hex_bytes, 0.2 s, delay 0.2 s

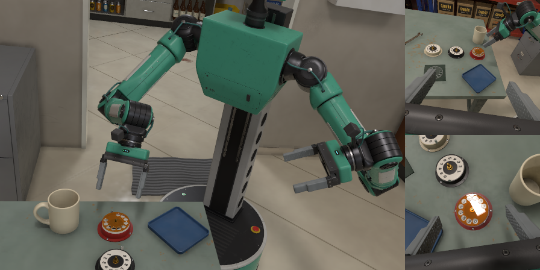R -111 704 830, -8 83 -56, -99 1 15, 100. L 308 517 756, -89 45 -1, -2 -2 100, 110. Camera 822, 9 51 86, 99 -17 0

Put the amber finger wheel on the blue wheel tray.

7FC7F2840800800800174800800800800800800000
